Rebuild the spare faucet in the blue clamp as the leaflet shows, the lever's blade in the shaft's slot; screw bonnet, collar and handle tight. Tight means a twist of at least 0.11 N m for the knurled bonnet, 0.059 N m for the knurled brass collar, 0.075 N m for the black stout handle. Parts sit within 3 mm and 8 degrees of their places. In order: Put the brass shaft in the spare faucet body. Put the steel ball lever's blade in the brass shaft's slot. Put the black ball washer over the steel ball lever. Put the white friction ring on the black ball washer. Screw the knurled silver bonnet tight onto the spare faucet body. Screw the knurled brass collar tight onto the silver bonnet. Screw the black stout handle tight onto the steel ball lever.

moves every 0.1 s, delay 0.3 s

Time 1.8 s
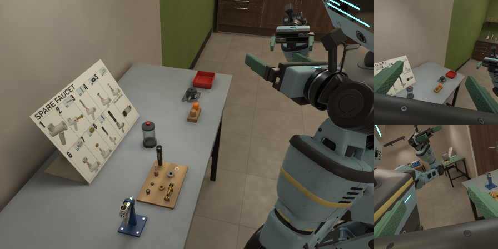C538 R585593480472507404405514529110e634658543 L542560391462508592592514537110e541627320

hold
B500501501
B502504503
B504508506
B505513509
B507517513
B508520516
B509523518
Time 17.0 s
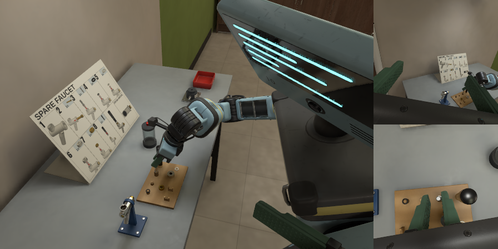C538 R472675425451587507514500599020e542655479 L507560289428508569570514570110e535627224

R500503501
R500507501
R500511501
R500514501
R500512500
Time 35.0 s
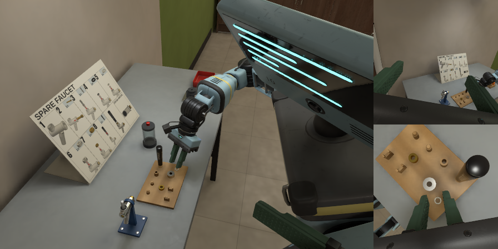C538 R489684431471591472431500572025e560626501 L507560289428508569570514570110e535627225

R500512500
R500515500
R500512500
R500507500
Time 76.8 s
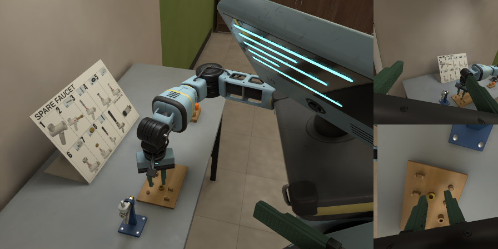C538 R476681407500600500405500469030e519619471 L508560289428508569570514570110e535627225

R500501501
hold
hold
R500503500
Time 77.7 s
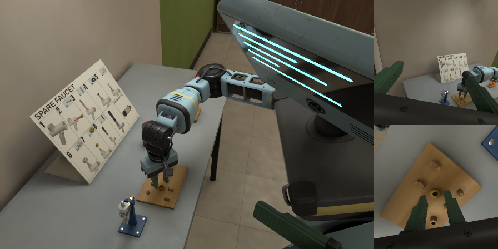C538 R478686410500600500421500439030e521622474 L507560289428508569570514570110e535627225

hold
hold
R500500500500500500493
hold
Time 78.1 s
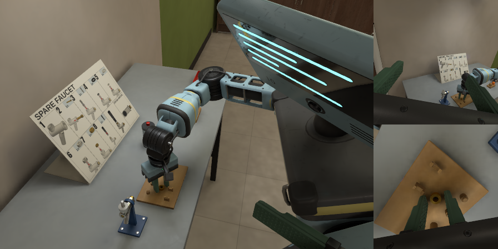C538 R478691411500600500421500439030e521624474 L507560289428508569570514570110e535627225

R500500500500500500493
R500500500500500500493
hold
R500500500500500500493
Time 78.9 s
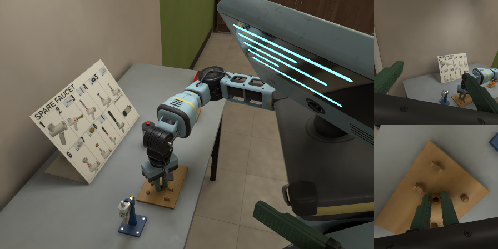C538 R478691411500600500421500439017e521624474 L507560289428508569570514570110e535627225

R500497500
R500493500
R499486498500498500500
R498479496500495500500
R494472489500487500500
R490467481500477500500
R487463474500468499500e483478478
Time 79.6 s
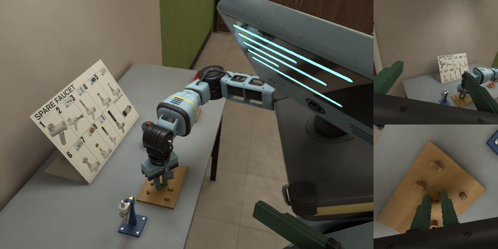C538 R478688410500600500421500438017e521623474 L507560289428508569570514570110e535627225

R485460470500462499500
R483459467500459500500
R483460467500459501500
R483462466500458500500
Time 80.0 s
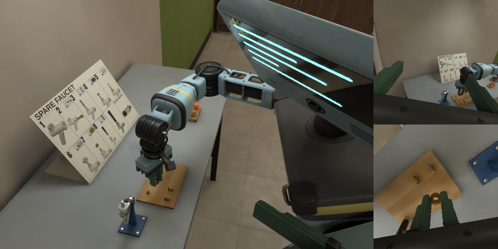C538 R474674403500600500445500417017e516615468 L507560289428508569570514570110e535627225

R482467466500458500500
R481476464500460500500
R482486464500464501500
R484497468500471501500
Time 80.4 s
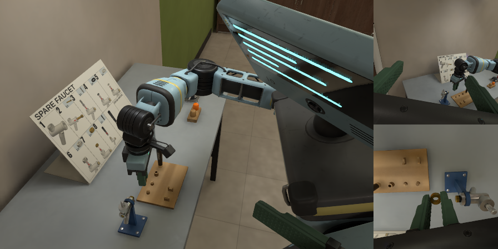C538 R467657389501600500503500400017e509607454 L507560289428508569570514570110e535627224

R487503475500480501500
R492506484500490500500
R495505492500496500500
R498503498
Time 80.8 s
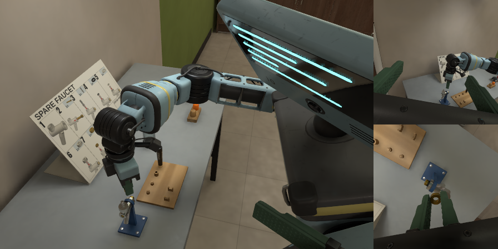C538 R460650374501600500553500415017e505604436 L507560289428508569570514570110e535627224

hold
R500501500
hold
hold
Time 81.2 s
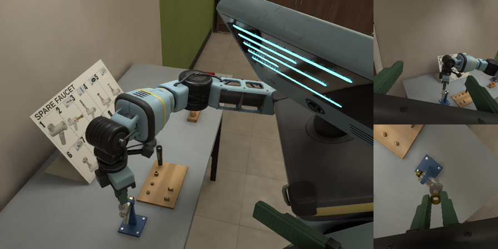C538 R457652369501600500561500421017e504604430 L507560289428508569570514570110e535627224

R500500500500499500500
R500501500500498500500
R500503500500497500500
R500505500
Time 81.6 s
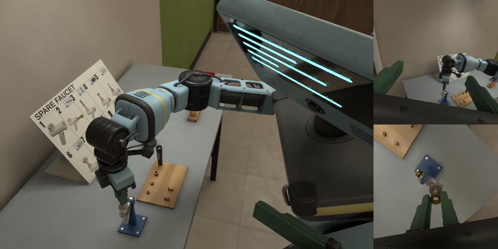C538 R457652369501600500561500421017e504605430 L507560289428508569570514570110e535627224

R500506500500499500500
R500507501
R500507501
R500507500
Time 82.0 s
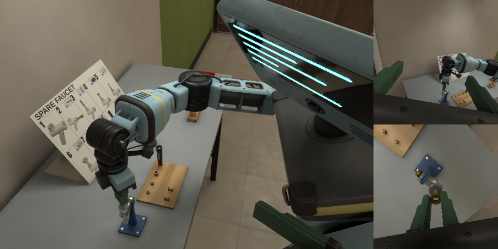C538 R457654369501600500563500423017e504605430 L507560289428508569570514570110e535627224

R500505500
R500503500
hold
hold
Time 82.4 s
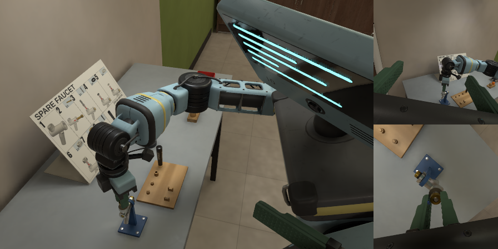C538 R457657369501600500564500423017e504607431 L508560289428508569570514570110e535627224

R500502500500522500500
R500502500500545500500
R500502500500554500500
R500502500500554500500
R500502500500555500500
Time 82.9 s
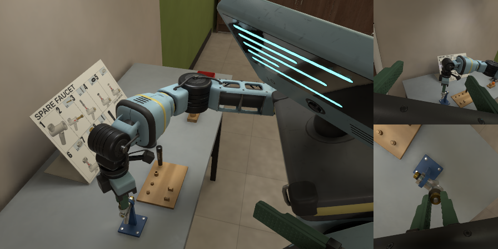C538 R457657369500600500554500416017e504607431 L508560289428508569570514570110e535627225

R500502500500556500500
R500502500500555500500
R500502500500554500500
R500502500500555500500e500496500
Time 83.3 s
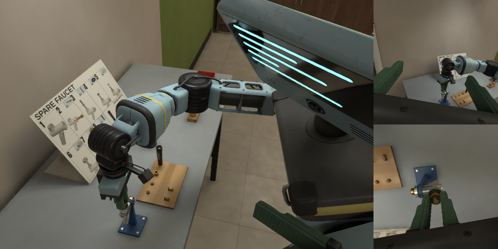C538 R457657369500600500478500403017e504607431 L508560289428508569570514570110e535627225

R500502500500555500500
R500502500500555500500
R500502500500555500500
R500502500500555500500
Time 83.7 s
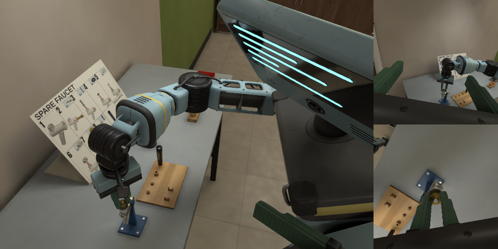C538 R457657369500600500414500449017e504606431 L508560289428508569570514570110e535627225

R500502500500555500500
R500501500500555500500
R500501500500555500500
R500501500500555500500
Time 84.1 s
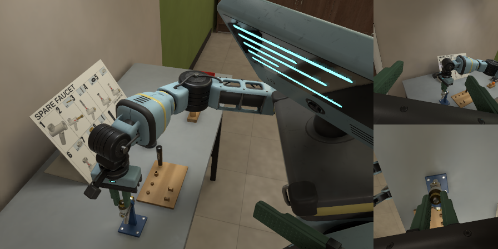C538 R457657369500600500404500527017e504605431 L508560289428508569570514570110e535627224

R500500500500555500500
R500500500500554500500
R500500500500554500500
R500500500500554500500
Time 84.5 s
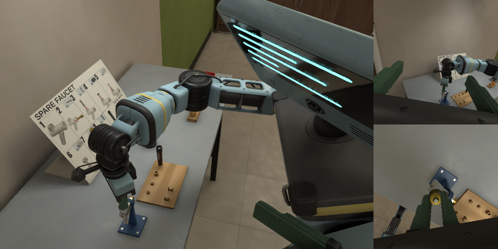C538 R457657369500600500454500589017e504605431 L508560289428508569570514570110e535627224

R500499500500554500500
R500499500500554500500
R500499500500554500500
R500498500500554500500e501493500
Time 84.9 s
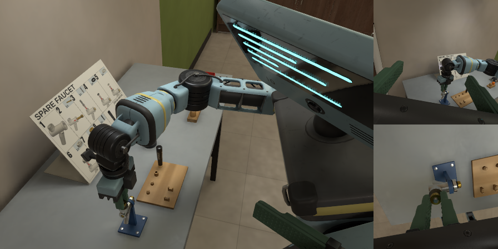C538 R457657369500600500532500595017e504605431 L507560289428508569570514570110e535627224

R500498500500554500500
R500498500500555500500
R500498500500551500500
R500498500500532500500
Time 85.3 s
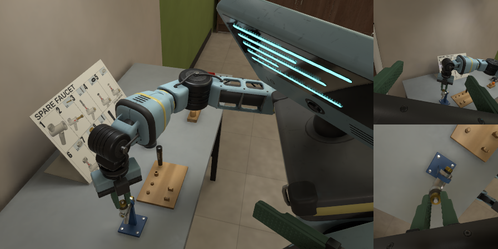C538 R457657369500600500590500543017e504603431 L507560289428508569570514570110e535627224

hold
hold
hold
R499498500500500500514
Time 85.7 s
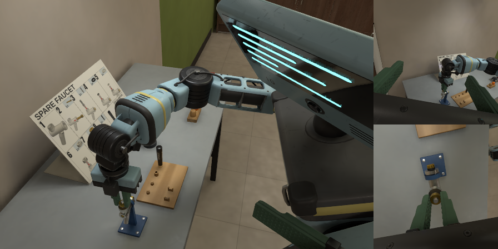C538 R457657369501600501597500477017e504602431 L507560289428508569570514570110e535627224

R499498500500500500509
R500499500500500500500
hold
R500501501500488500500
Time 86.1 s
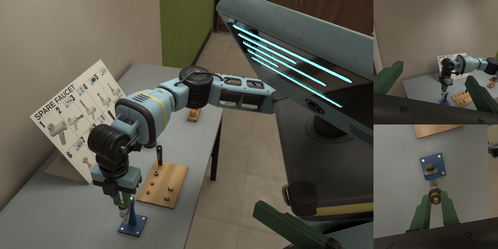C538 R457657369500600500597500475026e504602431 L507560289428508569570514570110e535627224

R501501500500467500500
R501501500500451500500
R500500500500446500500
R500500500500446500500
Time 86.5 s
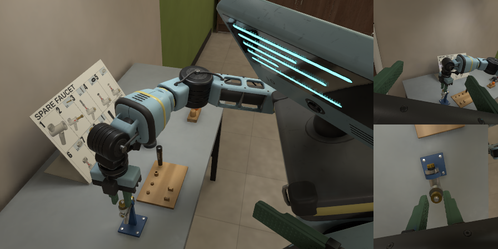C538 R457657369500600500598500482026e504602431 L507560289428508569570514570110e535627224

R500501500500446500500
R500501500500445500500
R500500500500446500500
R500500500500446500500
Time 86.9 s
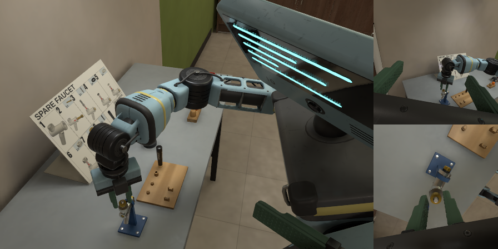C538 R457657369500600500584500554026e504603431 L507560289428508569570514570110e535627224

R500500500500446500500
R500500500500445500500
R500500500500445500500
R500501500500446500500
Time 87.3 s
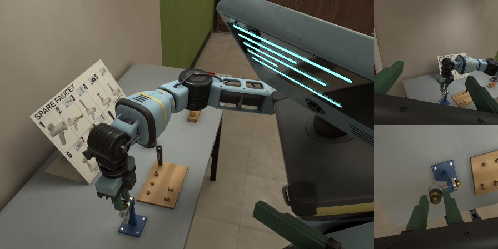C538 R457657369500600500519500598026e504604431 L507560289428508569570514570110e535627224

R500500500500446500500
R500500500500446500500
R500500499500446500500
R500501500500446500500
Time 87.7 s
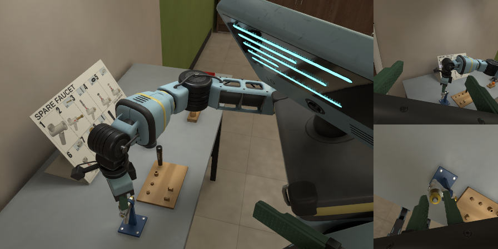C538 R457657369500600501442500581026e504605431 L507560289428508569570514570110e535627224

R500500500500446500500
R500500500500446500500
R500500500500446499500
R500500500500445499500
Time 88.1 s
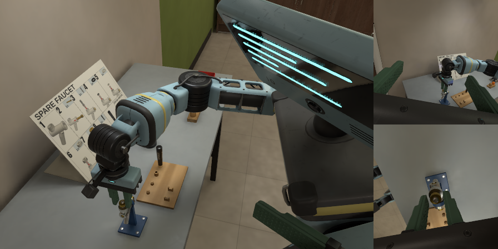C538 R457657369500600501401500514026e504606431 L507560289428508569570514570110e535627224

R500500500500445500500
R500500500500446500500
R500500500500446500500
R500501500500446500500
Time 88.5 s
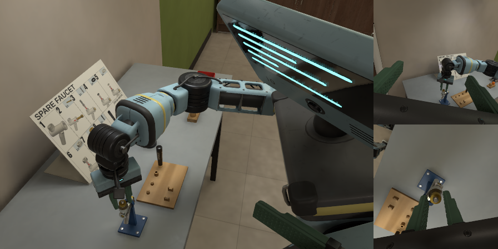C538 R457657369501600500421501438026e504607431 L507560289428508569570514570110e535627224

R500501500500446500500
R500500500500446500500
R500500500500446500500
R500500500500458500500
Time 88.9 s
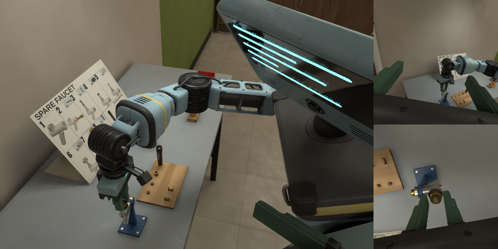C538 R457657369500600500490500400026e504607431 L507560289428508569570514570110e535627224

R500500500500479500500
hold
hold
R500500500500500500493
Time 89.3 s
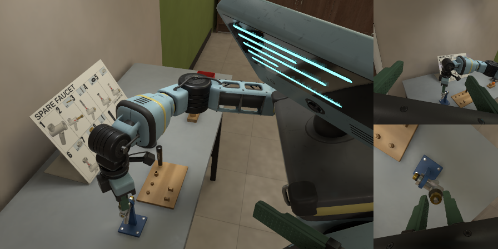C538 R457657369500600500560500420026e504607431 L507560289428508569570514570110e535627224

hold
R500500500500500500493
hold
hold
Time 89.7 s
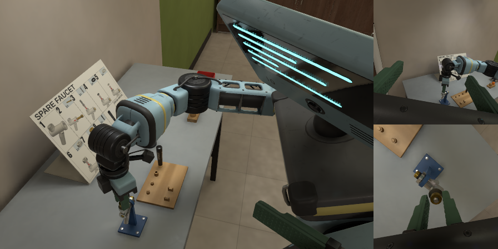C538 R457657369500600500564500423019e504607431 L507560289428508569570514570110e535627224

hold
R500500500500513500493
R500500500500534500504
R500501500500549500500
R500501500500553500500
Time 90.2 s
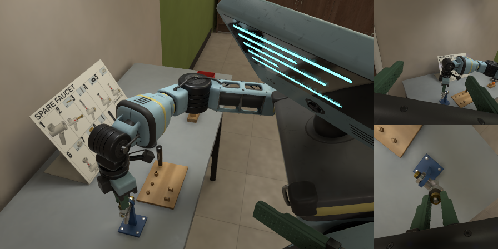C538 R457657369500600500564500423017e504607431 L508560289428508569570514570110e535627224

R500501500500553500500
R500501500500554500500
R500501500500555500500e500496500
R500500500500554500500
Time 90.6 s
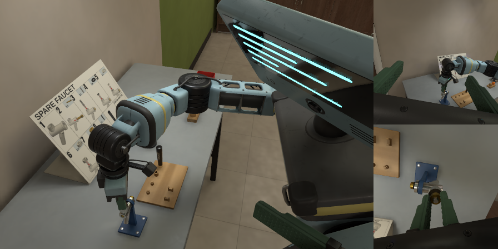C538 R457657369500600500506500400017e504607431 L508560289428508569570514570110e535627224

R500501500500554500500
R500500500500554500500
R500500500500554500500
R500500500500554500500
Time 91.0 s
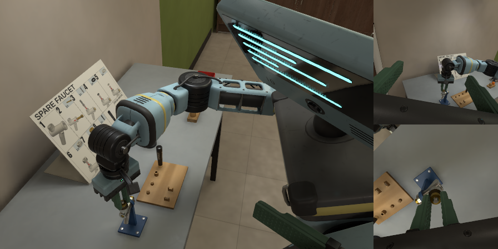C538 R457657369500600500432500426017e504606431 L507560289428508569570514570110e535627224

R500500500500554500500
R500500500500554500500
R500500500500555500500
R500500500500555500500
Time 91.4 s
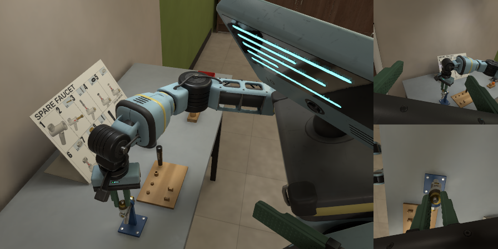C538 R457657369500600501400500498017e504606431 L507560289428508569570514570110e535627224

R500500500500555500500
R500500500500554500500
R500500500500554500500
R500500500500554500500
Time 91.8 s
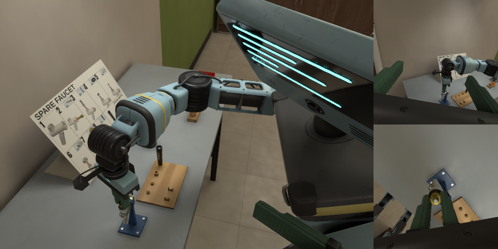C538 R457657369500600500429500571017e504606431 L507560289428508569570514570110e535627224

R500500500500554500500
R500500500500554500500
R500500500500555500500
R500500500500555500500e500495499
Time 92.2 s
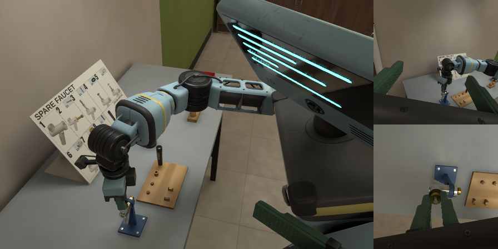C538 R457658369500600500502500600017e504605431 L507560289428508569570514570110e535627224

R500500500500554500500
R500500500500554500500
R500500500500554500500
R500500500500554500500
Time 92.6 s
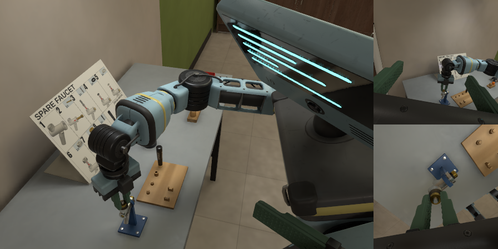C538 R457658369500600500574500567017e504604431 L507560289428508569570514570110e535627224

R500500500500543500500
R500500500500521500500
hold
hold
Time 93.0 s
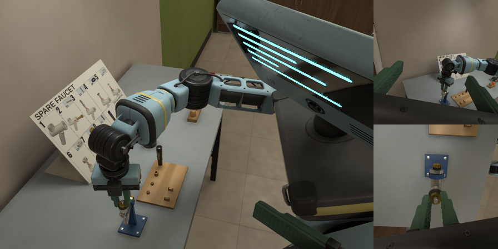C538 R457658369500600500600500494017e504603431 L507560289428508569570514570110e535627225

R500500500500500500514
R500500500500500500509
hold
hold
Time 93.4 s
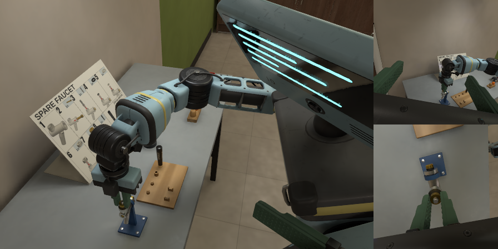C538 R457658369500600500597500475017e504603431 L507560289428508569570514570110e535627224

R500500500500496500500
R500500500500478500500
R500500500500458500500
R500500500500448500500
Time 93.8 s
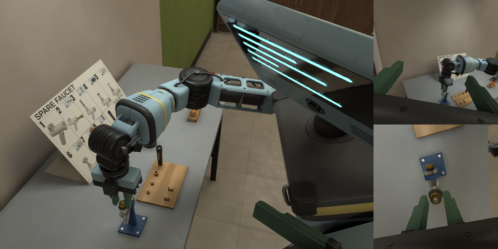C538 R457658369500600500597500475026e504603431 L507560289428508569570514570110e535627224

R500500500500446500500
R500500500500445500500
R500500500500446500500
R500500500500446500500
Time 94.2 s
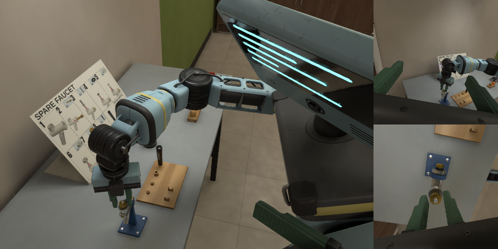C538 R457658369500600500596500526026e504604431 L507560289428508569570514570110e535627224

R500501500500446500500
R500501500500445500500
R500500500500445500500
R500500500500446500500
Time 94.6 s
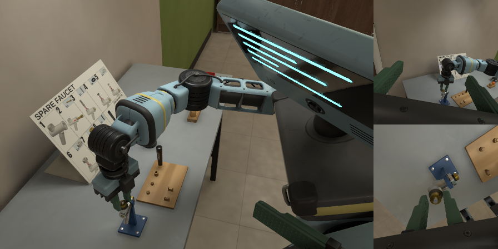C538 R457658369501600500547500588026e504605431 L507560289428508569570514570110e535627224

R500500500500446500500
R500500500500446500500
R500500500499445500500
R500500500499446500500
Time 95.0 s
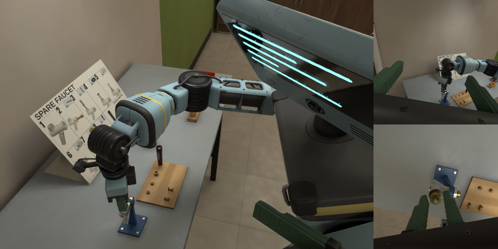C538 R457658369501600501469500595026e504606431 L507560289428508569570514570110e535627224

R499500500500446500500
R500500500500446500500
R500500500500446500500
R500500501500446500500
